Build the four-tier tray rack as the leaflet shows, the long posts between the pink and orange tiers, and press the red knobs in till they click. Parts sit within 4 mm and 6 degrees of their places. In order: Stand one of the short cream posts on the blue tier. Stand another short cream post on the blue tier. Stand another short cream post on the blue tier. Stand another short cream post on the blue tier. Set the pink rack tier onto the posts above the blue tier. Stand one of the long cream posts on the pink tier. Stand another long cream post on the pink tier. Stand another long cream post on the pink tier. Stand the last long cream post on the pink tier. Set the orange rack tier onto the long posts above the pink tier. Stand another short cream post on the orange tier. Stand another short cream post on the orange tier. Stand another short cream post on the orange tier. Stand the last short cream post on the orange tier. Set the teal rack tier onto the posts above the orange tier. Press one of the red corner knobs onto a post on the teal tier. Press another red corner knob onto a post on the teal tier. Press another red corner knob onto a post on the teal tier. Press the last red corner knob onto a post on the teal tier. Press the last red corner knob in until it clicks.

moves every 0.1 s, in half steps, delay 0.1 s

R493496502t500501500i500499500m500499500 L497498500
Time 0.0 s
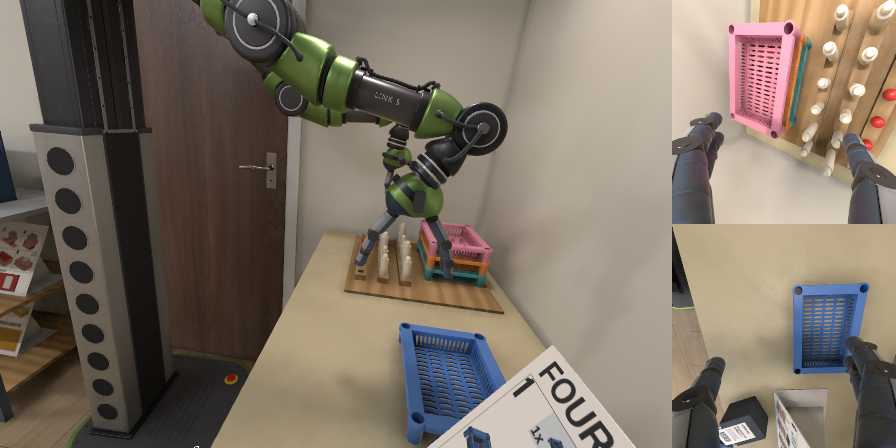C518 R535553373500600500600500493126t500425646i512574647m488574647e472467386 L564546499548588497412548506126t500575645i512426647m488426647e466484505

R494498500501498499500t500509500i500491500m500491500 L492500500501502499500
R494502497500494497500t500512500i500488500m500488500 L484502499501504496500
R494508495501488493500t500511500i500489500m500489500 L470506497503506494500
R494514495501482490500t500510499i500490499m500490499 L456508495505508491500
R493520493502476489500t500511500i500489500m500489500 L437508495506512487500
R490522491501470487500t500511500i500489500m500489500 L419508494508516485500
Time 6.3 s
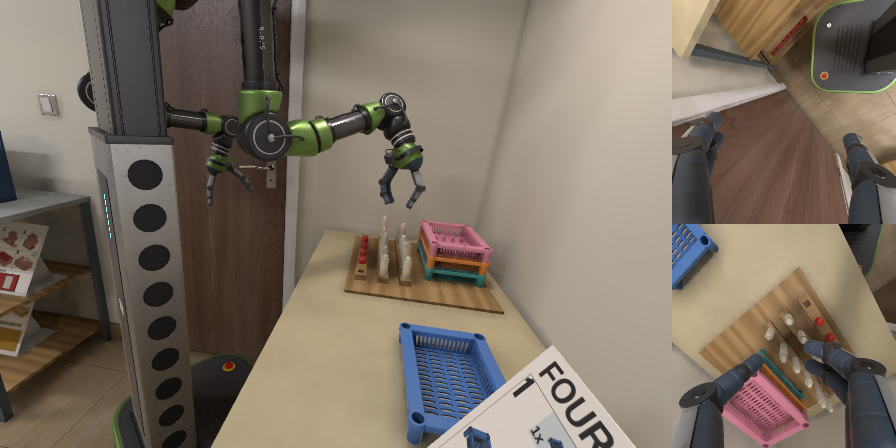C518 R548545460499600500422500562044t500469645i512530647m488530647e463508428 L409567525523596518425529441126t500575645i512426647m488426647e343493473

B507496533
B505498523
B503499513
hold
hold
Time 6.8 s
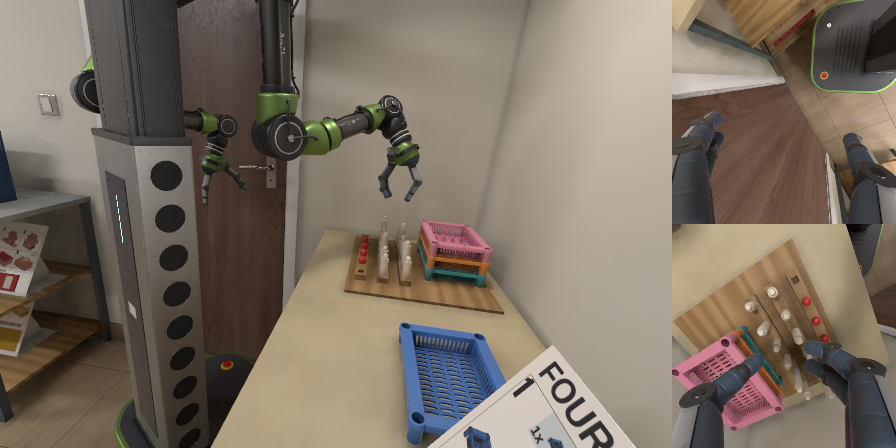C518 R550545477500600500415500553044t500469645i512530647m488530647e469508435 L405567527521596520432529432126t500575645i512426647m488426647e345493467

hold
hold
hold
hold
R501510514500502500500
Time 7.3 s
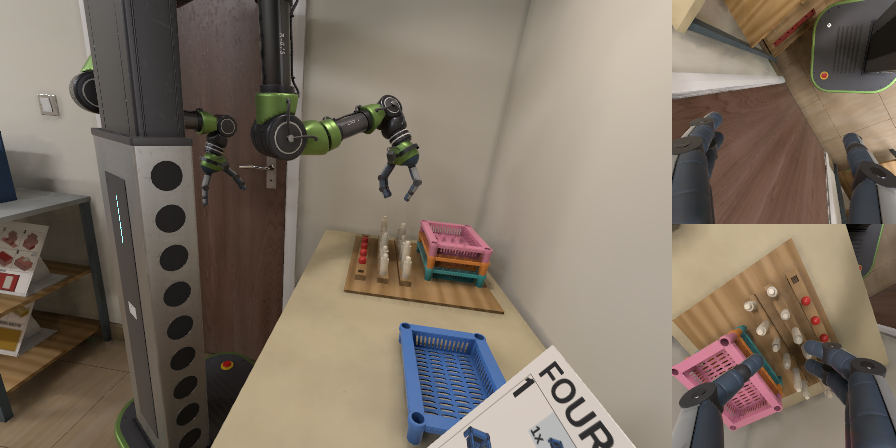C518 R550545477500600500415500553044t500469645i512530647m488530647e469508435 L405567526521596520432529433126t500575645i512426647m488426647e345493467

R502522534
R506538559500506500500
R507552579500508500500
R509560592500508500500
R508566599501508499500
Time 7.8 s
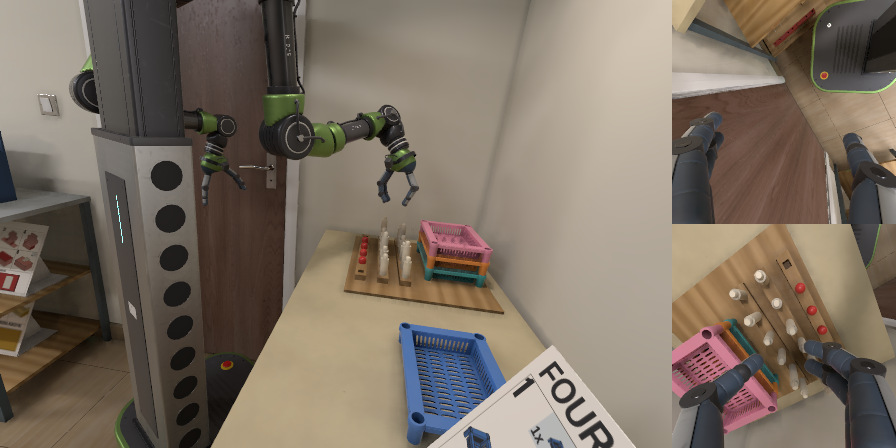C518 R551552487499600499417500556044t500469645i512530647m488530647e473508439 L405567526521596520432529433126t500575645i512426647m488426647e345493467

R507566600501510499500
R504566600501510499500
R501564600501510499500
R500564596503510500500
R500562575
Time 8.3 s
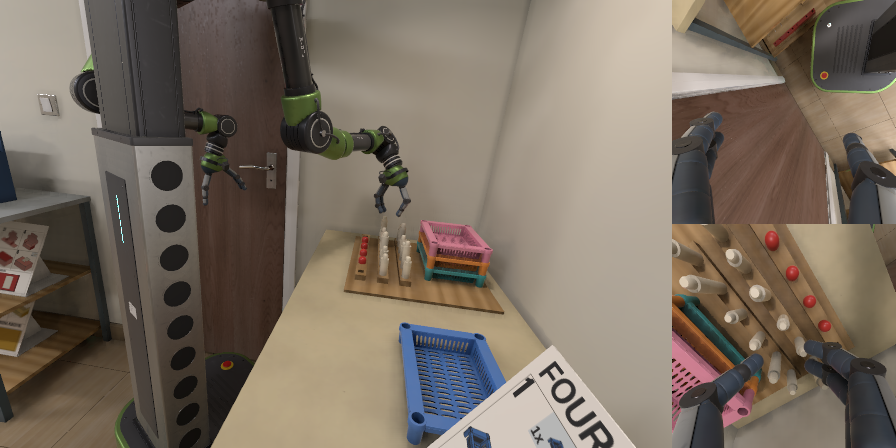C518 R553567509500600499422501562044t500469645i512530647m488530647e483505453 L405567526521596520432529433126t500575645i512426647m488426647e345493467

R500558551
R499544526500502500500
R499528510
R497514500
hold
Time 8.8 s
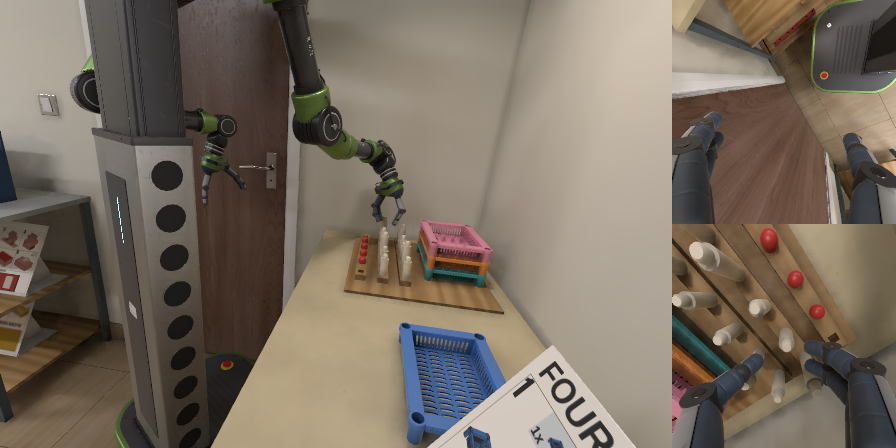C518 R553578518500600499423500564044t500469645i512530647m488530647e489501463 L405567527521596520432529433126t500575645i512426647m488426647e345493467

R499500499
hold
hold
R501516499t500505500i500495500m500495500
R500536497
R500556497t500503500i500498500m500498500
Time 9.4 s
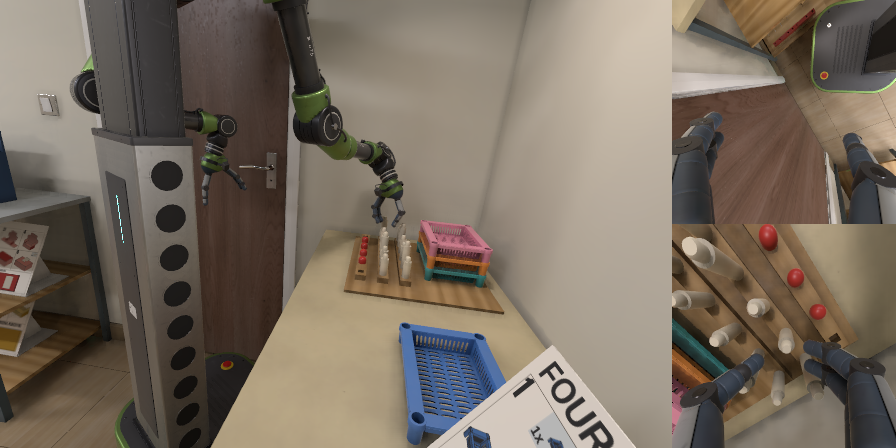C518 R553579518500600500423500564040t500471645i512528646m488528647e489501463 L405567527521596520432529433126t500575645i512426647m488426647e345493467

R499564499503500500500t500510497i500492498m500492498
R499554499t500504499i500497499m500497499
R497536497t500508498i500494499m500494499
R497518497t500496501i500503501m500503501
hold
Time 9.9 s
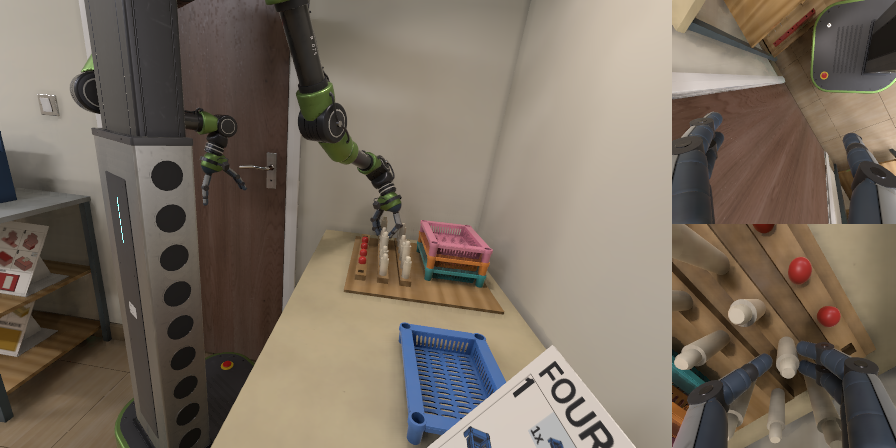C518 R553591518500600500423499564025t500480644i512521645m488521645e492499467 L405567527521596520432529433126t500575645i512426647m488426647e345493467

Rt500495502
hold
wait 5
Rt500509500i500492500m500492500
R499498499t500512500i500489500m500489500
Rt500512500i500488500m500488500
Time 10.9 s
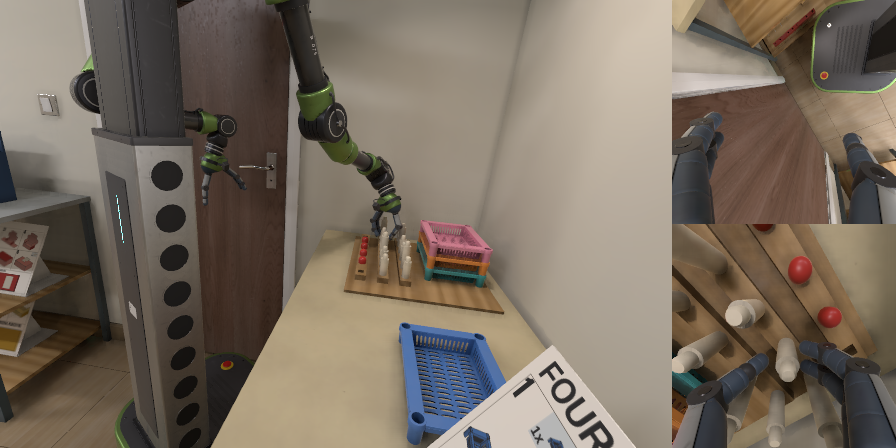C518 R553591518500600501423499564031t500476646i512524646m488524646e492499467 L405567527521596520432529433126t500575645i512426647m488426647e345493467

Rt500506500i500495500m500495500
Rt500502499i500499500m500499500
Rt500510495i500494497m500494497
Rt500517492i500488495m500488495
Rt500521489i500483493m500484493
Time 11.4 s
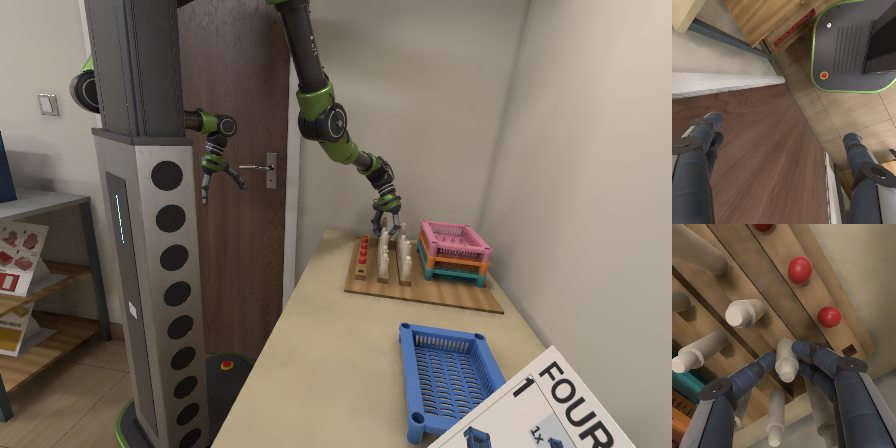C518 R553591518500600501423499564015t500485646i512516647m488516647e492499467 L405567526521596520432529433126t500575645i512426647m488426647e345493467

R499488499t500520490m500484493
R499470499499500499500t500519491m500483493
R501446493499502499500
R505422486499504499500
R511406467500506500500
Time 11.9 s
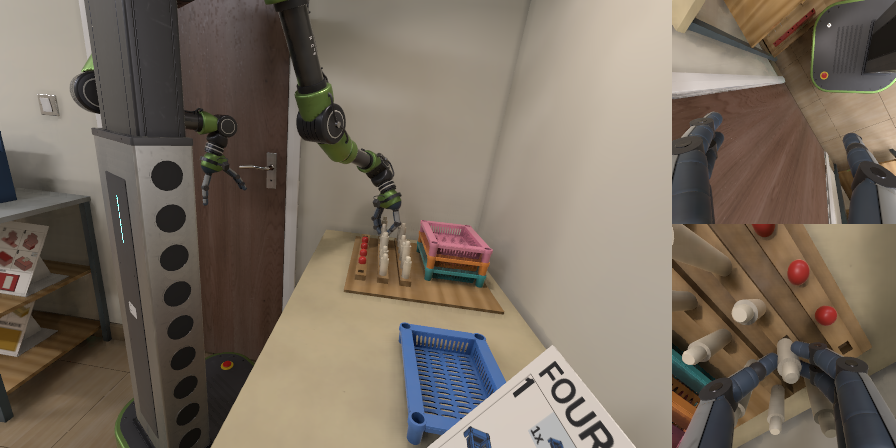C518 R553587518500600500423500564012t500487644i512516646m488516646e491500465 L405567527521596520432529433126t500575645i512426647m488426647e345493467

R518400444500506500500
R525408418500506500500
R530424398499508501500
R529442384499508501500
R529456375499508501500
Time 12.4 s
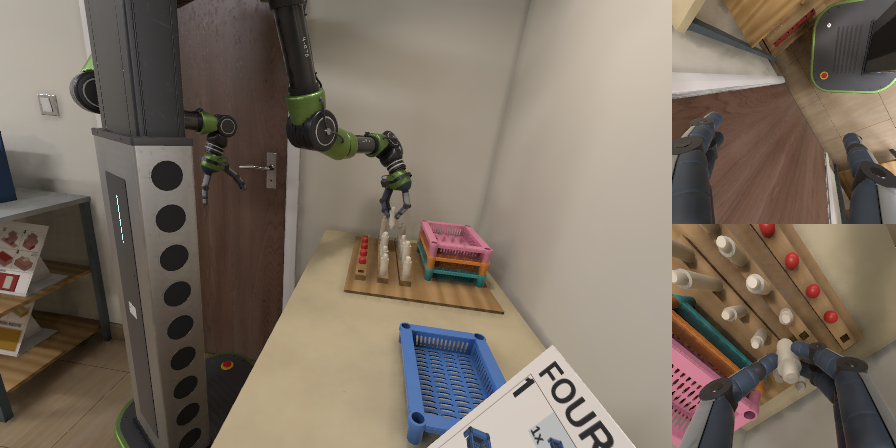C518 R557567506500600500426500568012t500487644i512516646m488516646e486504454 L405567526521596520432529433126t500575645i512426647m488426647e345493467

R525468370499508499500
R524478368499508499500
R520486367499508499500
R520490367499508499500
R518494366499508499500
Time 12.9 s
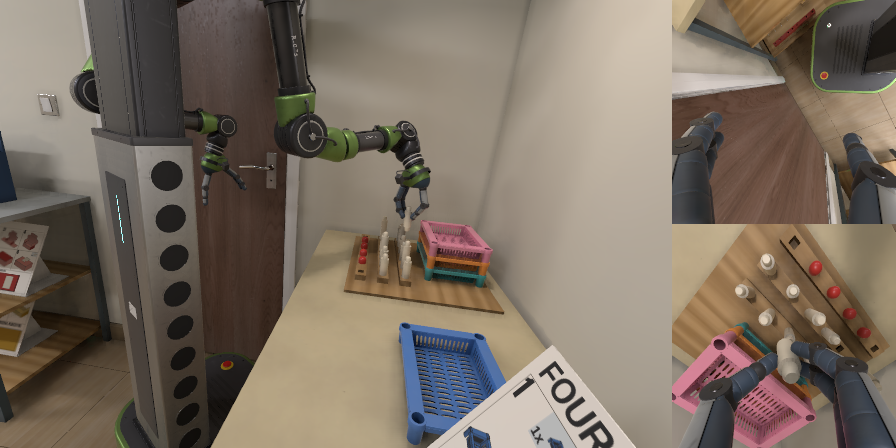C518 R563561478500600500431500572012t500487644i512516646m488516646e480507442 L405567526521596520432529433126t500575645i512426647m488426647e345493467

R518498366
R515502366499506501500t500518492i500483493
R515504366500508500500
R515506366499508499500
R513506366499508499500
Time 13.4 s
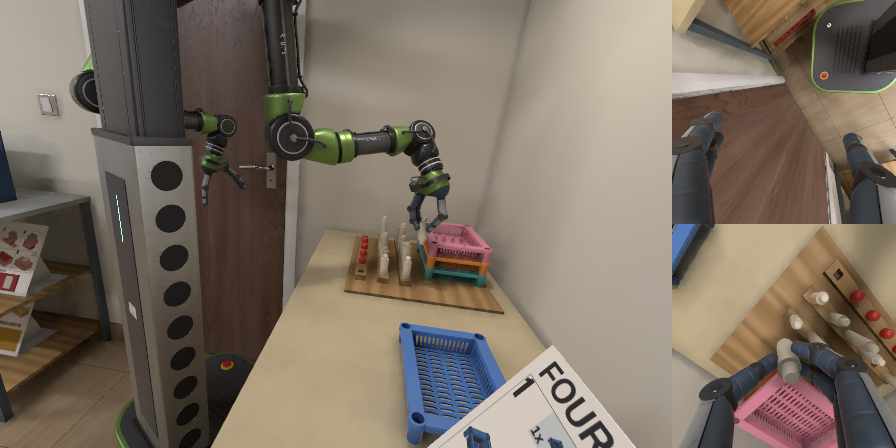C518 R567560449500600501435499576012t500487644i512516646m488516646e474508436 L405567526521596520432529433126t500575645i512426647m488426647e345493467

R513508366499508499500
R513510366499508499500
R513510366499508499500
R510510366497508500500
R510510366497508500500
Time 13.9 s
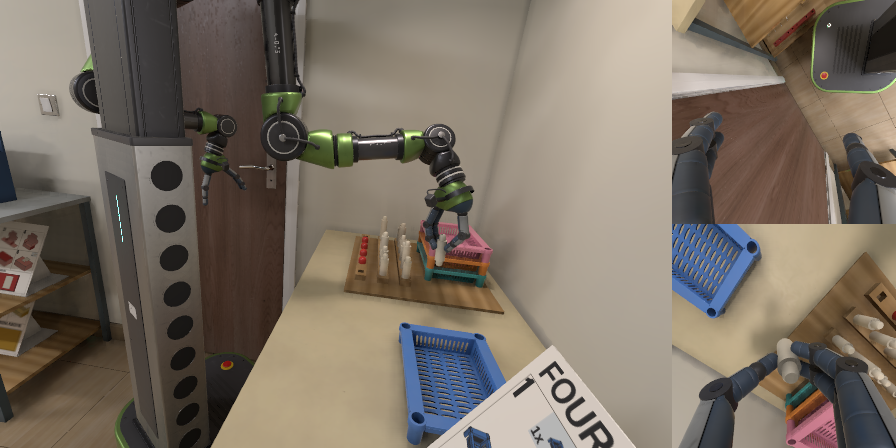C518 R570563420500600501439499579012t500487644i512516646m488516646e474508434 L405567526521596520432529433126t500575645i512426647m488426647e345493467

R510512366499508499500
R510510366499508499500
R510510366499506499500
R510510366497506500500
R510510366499508499500
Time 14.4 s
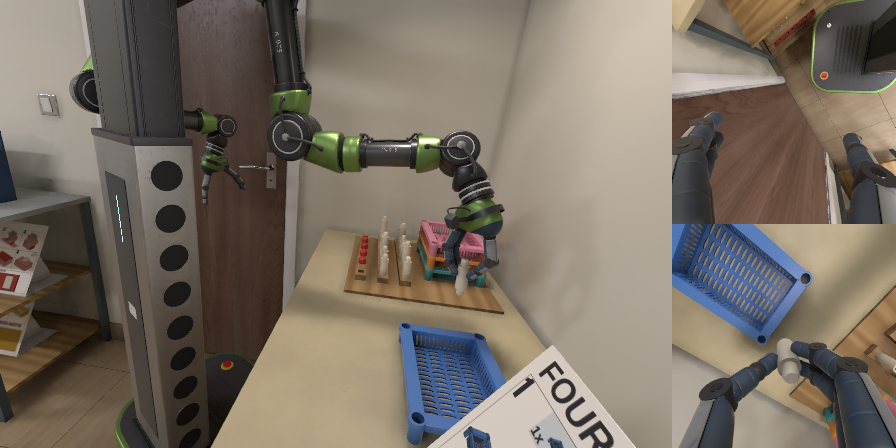C518 R573565391500600501444499583012t500487644i512516646m488516646e480507430 L405567526521596520432529433126t500575645i512426647m488426647e345493467

R508510368499508499500t500517493m500482493
R507508366499508499500
R507508366497508500500
R507506366497508500500
R507504366499508499500
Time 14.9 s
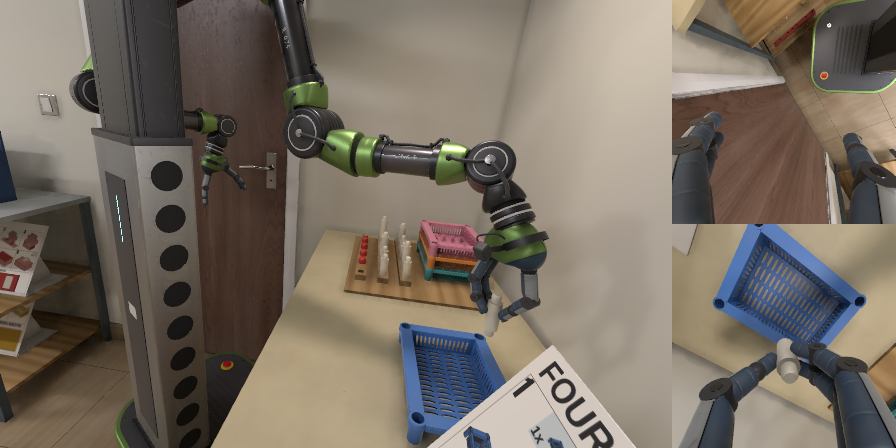C518 R575568362500600500449500586012t500486645i512515646m488515646e491504419 L405567526521596520432529433126t500575645i512426647m488426647e345493467

R507504366499508499500
R506510379
R505522402499506499500
R502528435
R498526466
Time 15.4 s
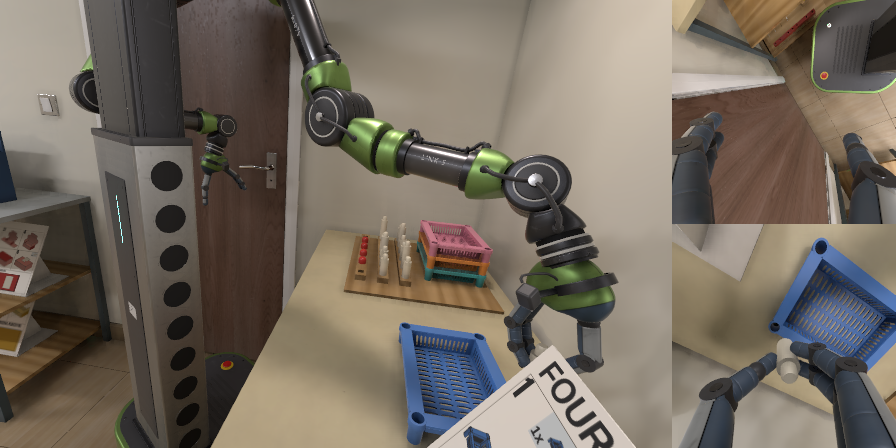C518 R577571335500600500453500588012t500486645i512515646m488515646e503496404 L405567526521596521432529433126t500575645i512426647m488426647e345493467

R499518489
hold
R499502501
hold
hold
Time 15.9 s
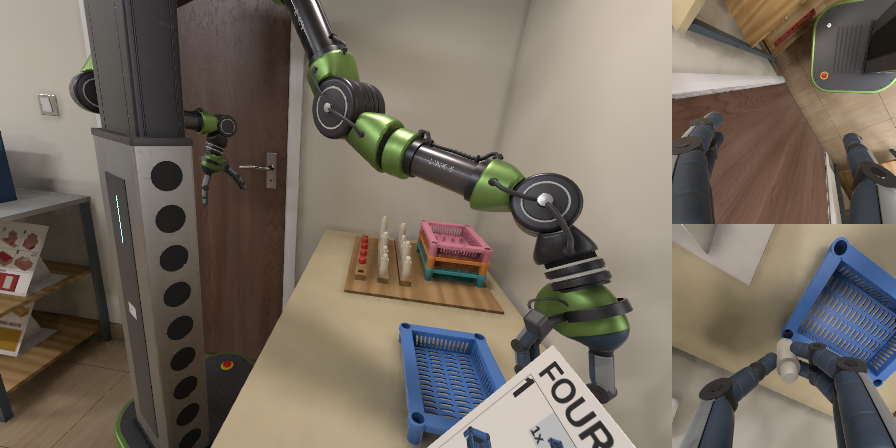C518 R577575330500600500454500589012t500486645i512515646m488515646e506493400 L405567526521596521432529433126t500575645i512426647m488426647e345493467

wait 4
R497496503
hold
hold
hold
R497514503504500501500
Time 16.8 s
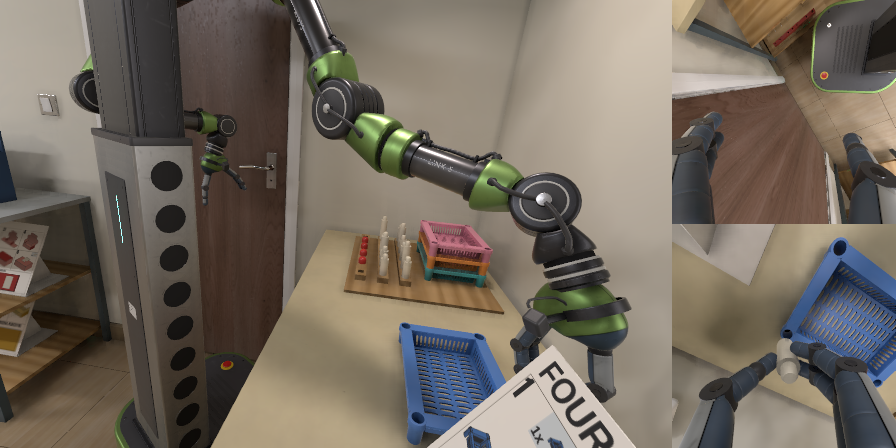C518 R577575330500600500454500589012t500486645i512515646m488515646e506493400 L405567526521596521432529433126t500575645i512426647m488426647e345493467

R499532504506500503500
R499544504509500502500
R499546504507500501500
R499542501506500500500
R499534501
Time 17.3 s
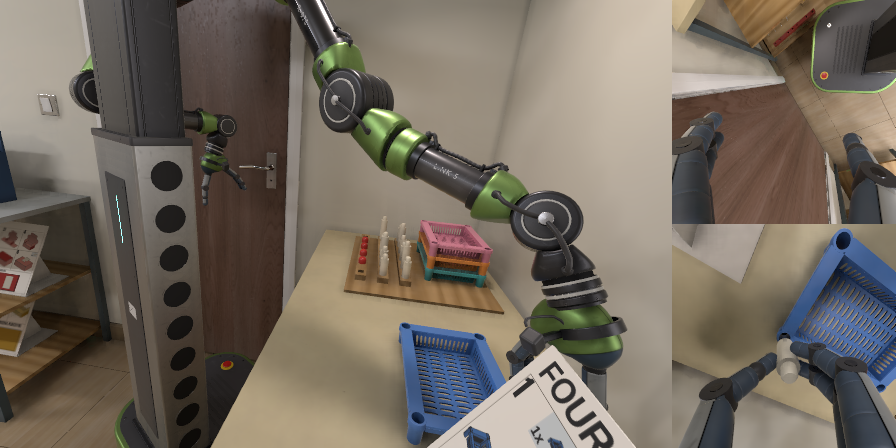C518 R577581331499600504454496589012t500486645i512515646m488515646e510489396 L405567526521596521432529433126t500575645i512426647m488426647e345493467

R499528501
R497522503500500500500
R497514503
hold
R499500501
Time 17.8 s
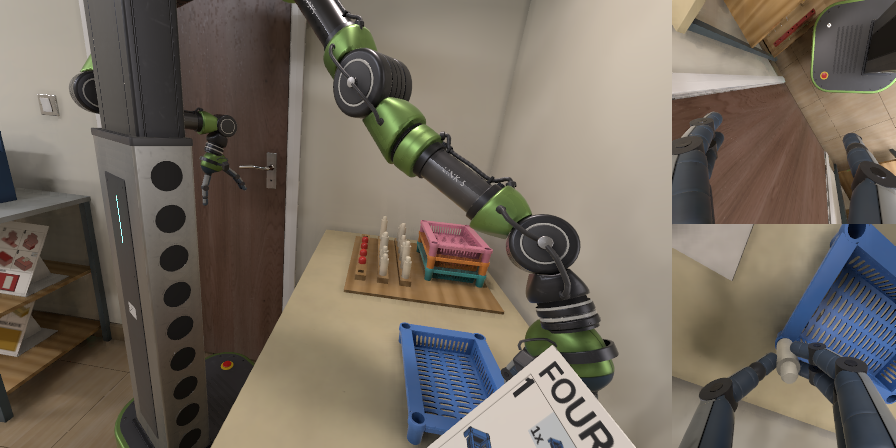C518 R577588331499600505454495589012t500486645i512515646m488515646e515483391 L405567526521596521432529433126t500575645i512426647m488426647e345493467

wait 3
Rt500509497i500491497m500491497
Rt500499500i500499500m500499500
Rt500499500i500501500m500501500
Rt500498500i500503500m500503500
Rt500497500i500504500m500504500
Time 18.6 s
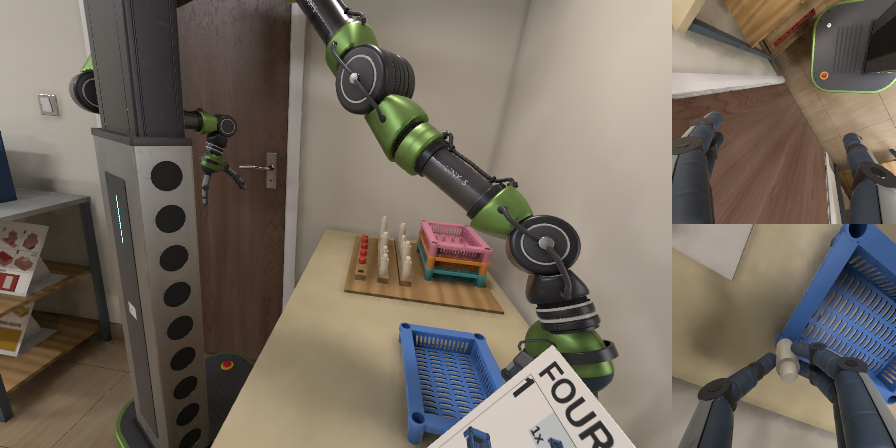C518 R577588331499600505454495589015t500484645i512516647m488516647e516482390 L405567526521596521432529433126t500575645i512426647m488426647e345493467

Rt500491500i500508500m500508500
Rt500485500i500513500m500513500
Rt500488500i500510500m500510500
hold
Rt500498500
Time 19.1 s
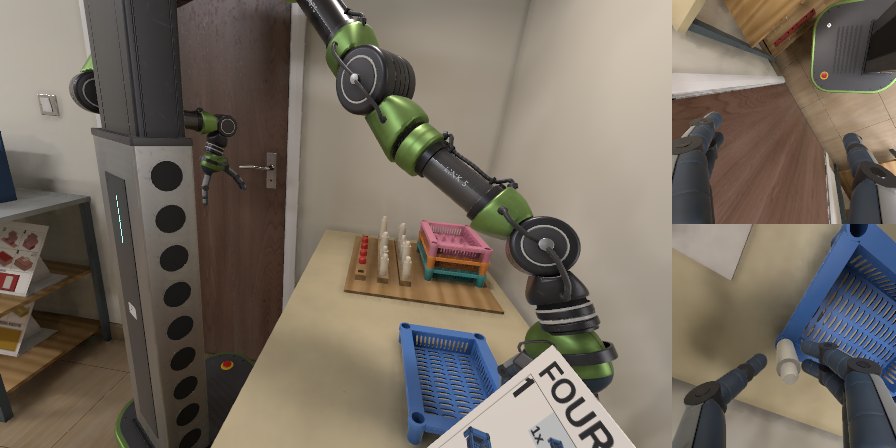C518 R577588331499600505454495589040t500471645i512528647m488528647e516482391 L405567526521596521432529433126t500575645i512426647m488426647e345493467

R499486501
R499462501
R498440511
R494424527500498500500
R490430559500496500500
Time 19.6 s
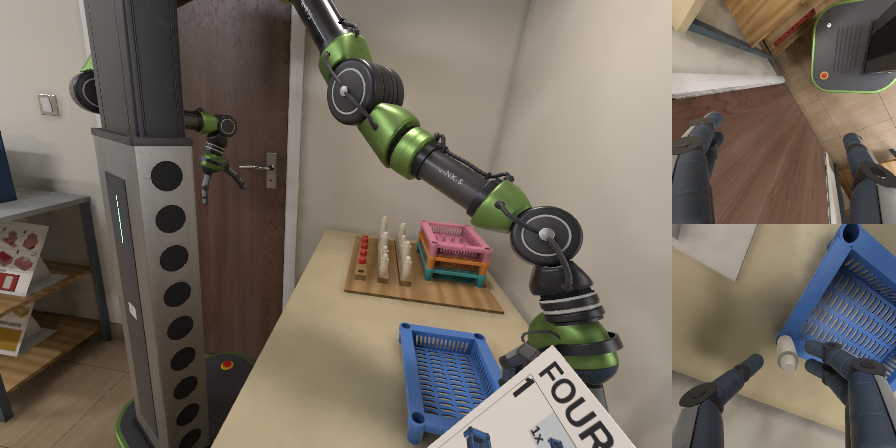C518 R577583331499600505454495589044t500469645i512530647m488530647e511488395 L405567526521596521432529433126t500575645i512426647m488426647e345493467

R485452591500492500500
R482474619500490500500
R480486633500488500500
R478490636500488500500
R478492636500490500500
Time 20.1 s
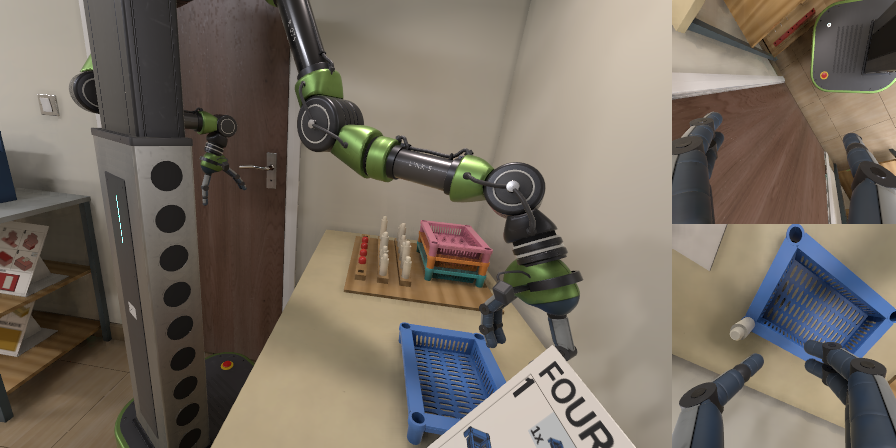C518 R574574350499600504449496586044t500469645i512530647m488530647e497501412 L405567526521596521432529433126t500575645i512426647m488426647e345493467

R476492634500490500500
R476492634500490500500
R476492634500488500500
R476492634500488500500
R477494633500488500500
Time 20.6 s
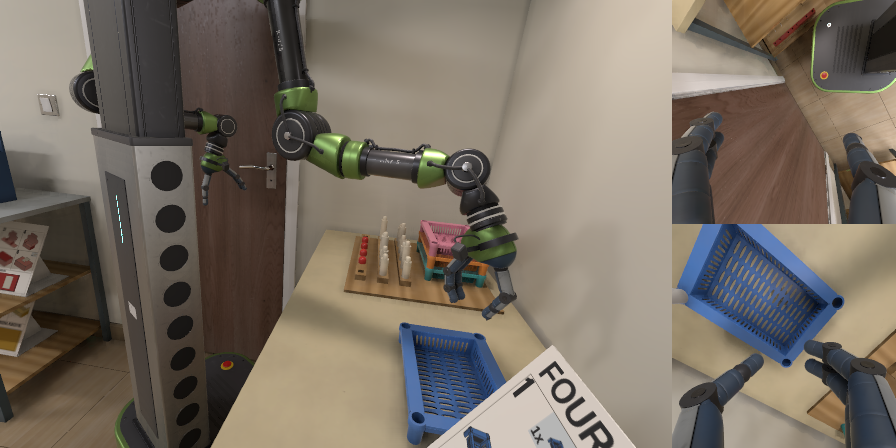C518 R570572379499600503442497582044t500469645i512530647m488530647e482507427 L405567526521596521432529433126t500575645i512426647m488426647e345493467

R476494632500490500500
R476494632501490499500
R476496632501490499500
R476496634500490500500
R476498634500488500500
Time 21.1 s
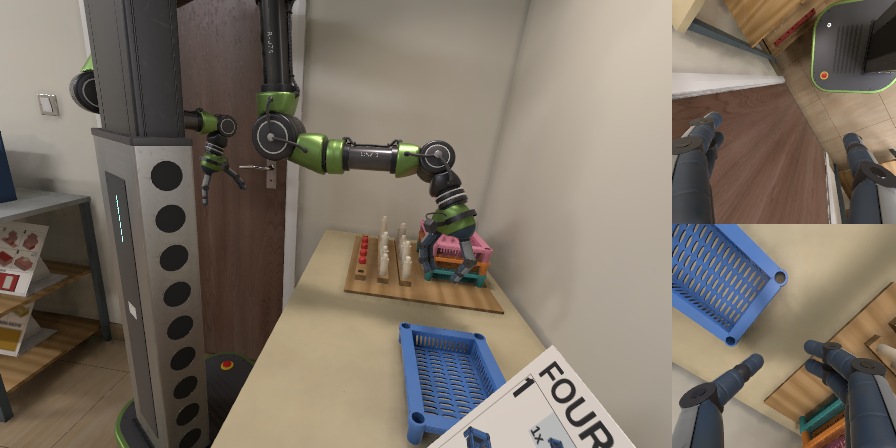C518 R565571408499600502436498577044t500469645i512530647m488530647e469508433 L405567526521596521432529433126t500575645i512426647m488426647e345493467

R477496633500488500500
R477498633500488500500
R477498633500490500500
R477500633501490501500
R479500631503490500500
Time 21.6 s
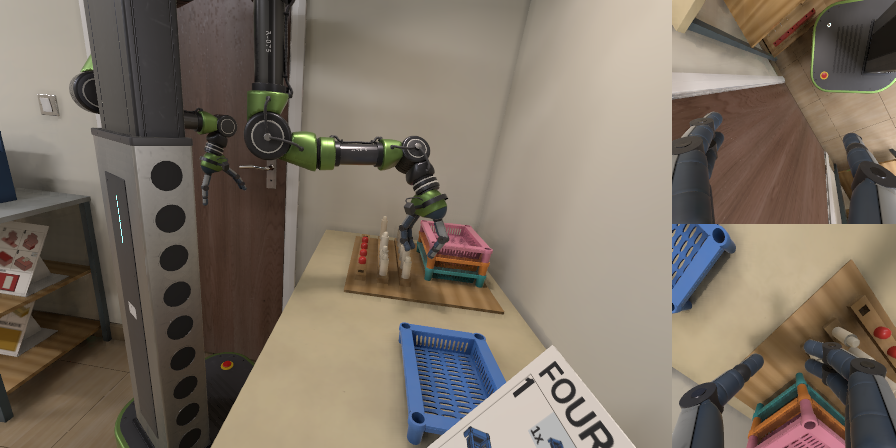C518 R560570437500600501430499571044t500469645i512530647m488530647e464508433 L405567526521596521432529433126t500575645i512426647m488426647e345493467

R480502633503488500500
R479502634500488500500
R479502634500488500500
R482502634500490500500
R480504633501490501500
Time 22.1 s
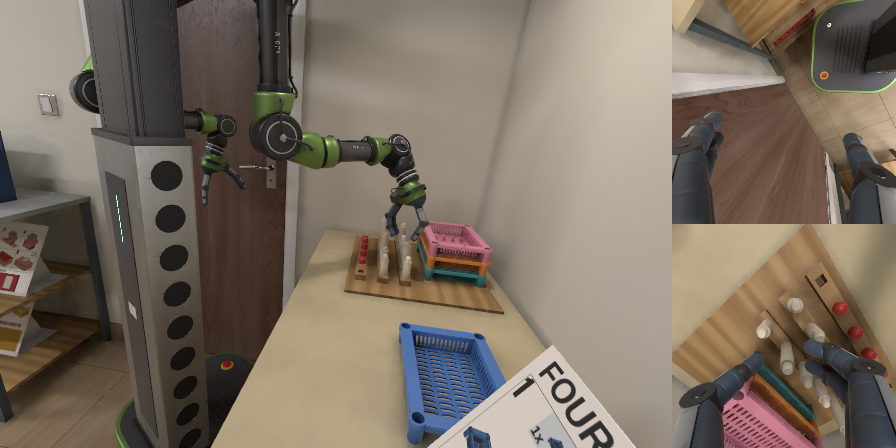C518 R556570466500600500424500565044t500469645i512530647m488530647e468508434 L405567526521596520432529433126t500575645i512426647m488426647e345493467

R482506634501490501500
R482506634501488501500
R483514621500490500500
R484526599500492500500
R488532567
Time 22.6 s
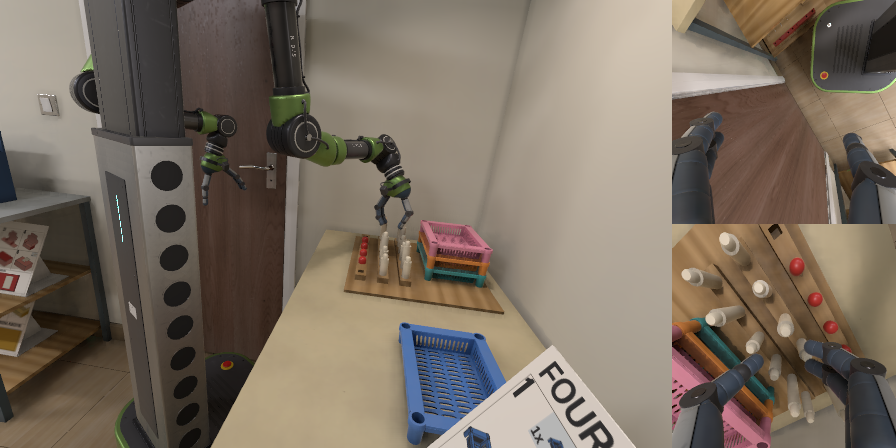C518 R552572495500600500419500559044t500469645i512530647m488530647e477507444 L405567526521596520432529433126t500575645i512426647m488426647e345493467

R495528536
R498520511
hold
hold
hold
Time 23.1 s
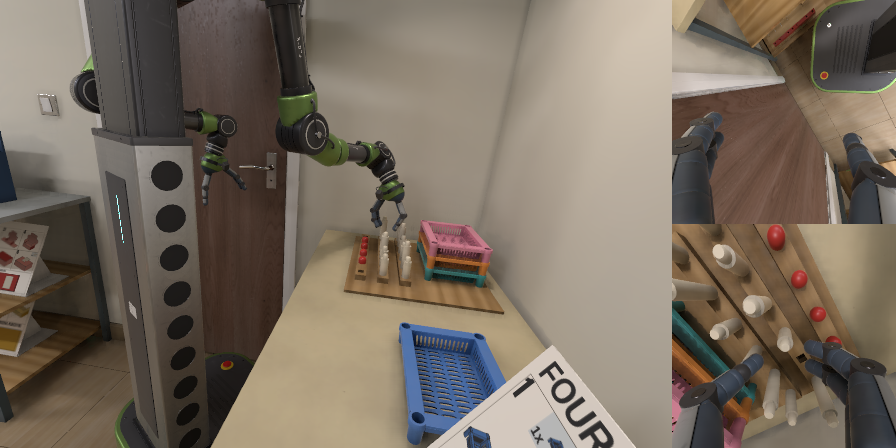C518 R551578503500600500418500557044t500469645i512530647m488530647e481506450 L405567527521596520432529433126t500575645i512426647m488426647e345493467

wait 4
R500500497
hold
hold
R499516499500498500500t500501500i500499500m500499500
R499534499t500506499i500495499m500495499
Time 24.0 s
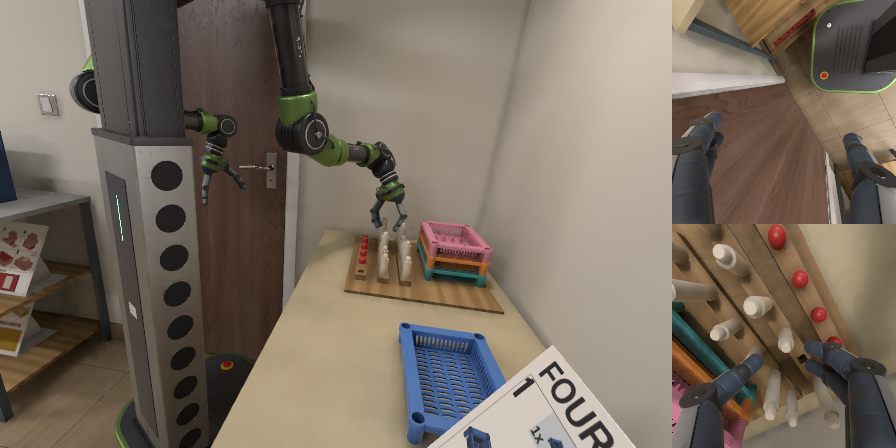C518 R551579503500600500418500557044t500469645i512530647m488530647e481506450 L405567526521596520432529433126t500575645i512426647m488426647e345493467

R498554496t500503500i500497500m500496500
R500562497t500505499i500496499m500496499
R500554497t500512497i500490498m500490498
R499536499t500502500i500499500m500498500
R497518497t500507498i500494499m500494499
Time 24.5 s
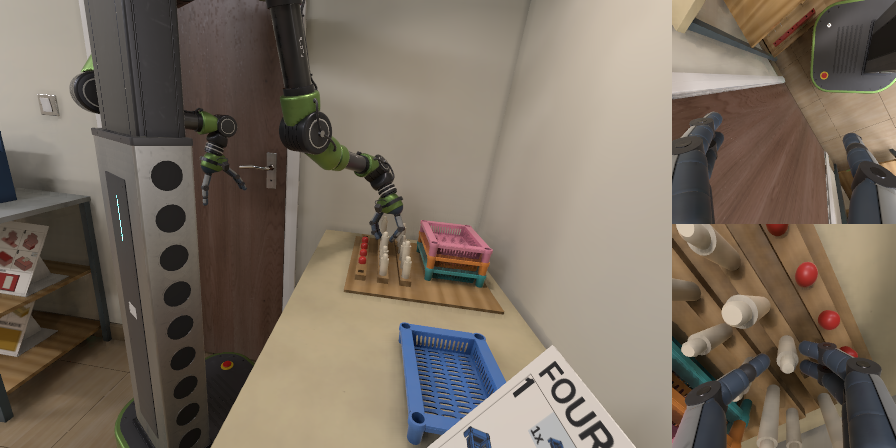C518 R551589503500600499418500557026t500479644i512522645m488522645e482505452 L405567526521596520432529433126t500575645i512426647m488426647e345493467

Rt500494502i500503501m500504501
R499500499i500503501
Rm500504501
hold
hold
Rt500508500i500492500m500492500
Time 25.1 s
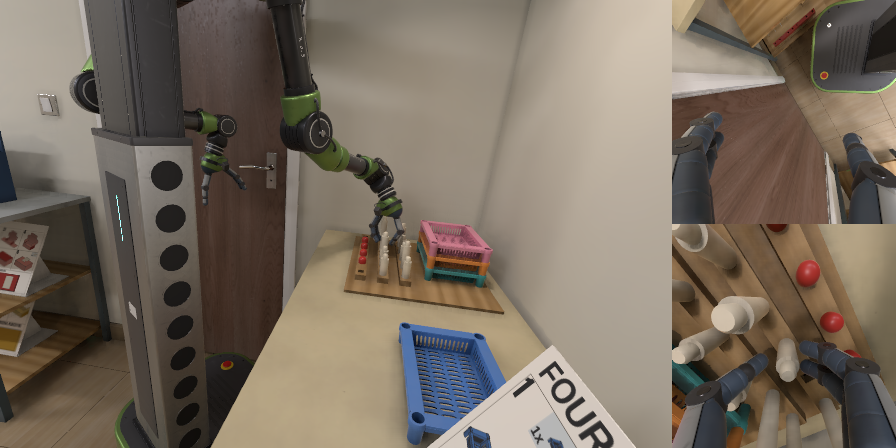C518 R551591503500600500418500557034t500474645i512525646m488525646e483505452 L405567526521596520432529433126t500575645i512426647m488426647e345493467

Rt500512500i500489500m500489500
Rt500512500i500488500m500488500
Rt500502500i500498500m500498500
Rt500507497i500494498m500495498
Rt500515492i500488495m500489495
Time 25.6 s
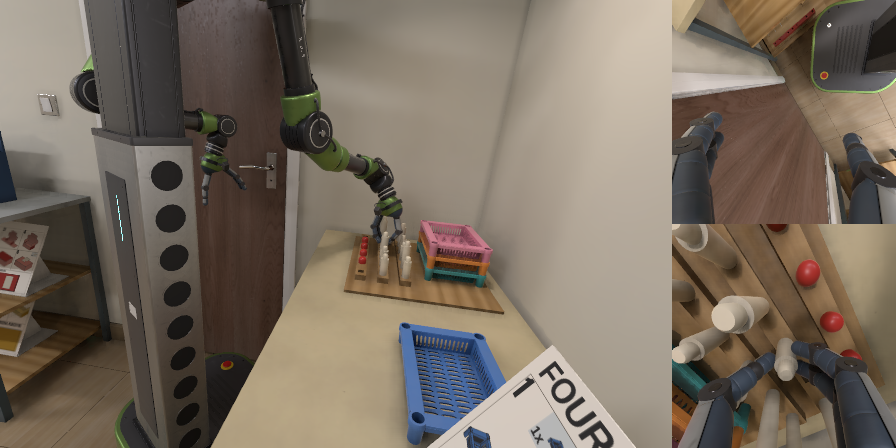C518 R551591503500600500418500557016t500483646i512517647m488516647e483505452 L405567526521596520432529433126t500575645i512426647m488426647e345493467

Rt500520490i500485493m500485494
Rt500518491
R500490500i500484493m500485494
R500472500503500500500
R507446495503506500500t500517493
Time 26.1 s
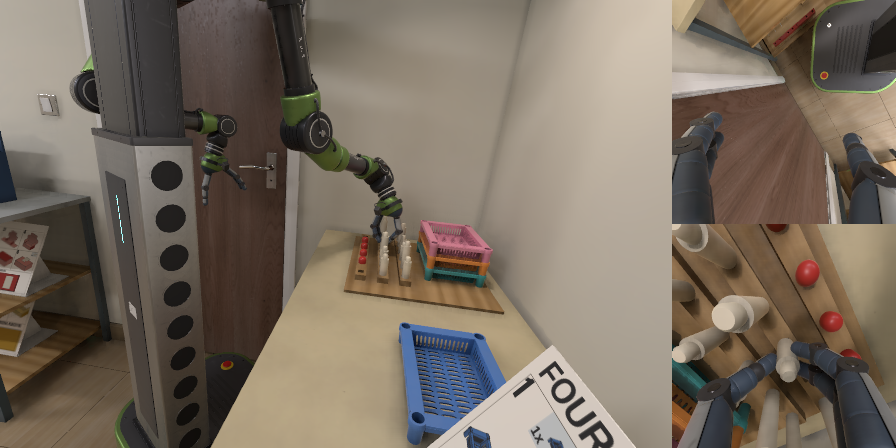C518 R551590503500600500418500557012t500486644i512516646m488515646e483505452 L405567527521596520432529433126t500575645i512426647m488426647e345493467

R518422486501514499500
R529406467500522500500
R535400443500526500500
R534408417499530501500
R527422398499530501500
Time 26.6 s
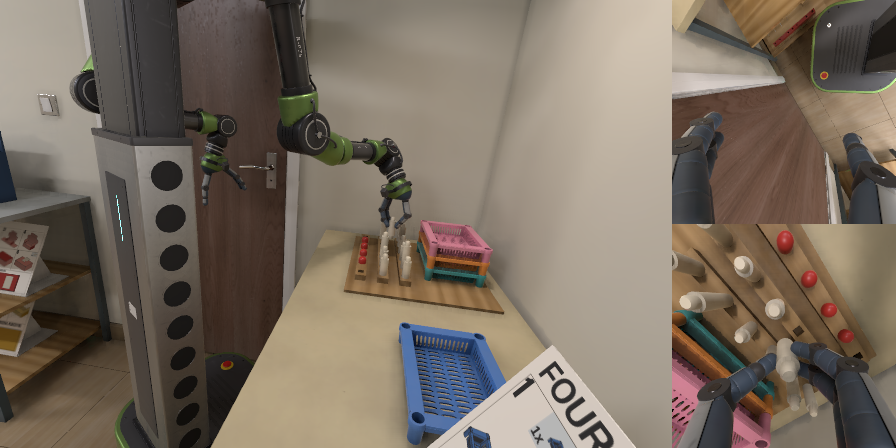C518 R556572497500600501426499567012t500486644i512516646m488514646e482506449 L405567527521596520432529433126t500575645i512426647m488426647e345493467

R518438381500532500500
R507452372500532500500
R498466367499532499500
R493476364497532500500
R488486363497530500500
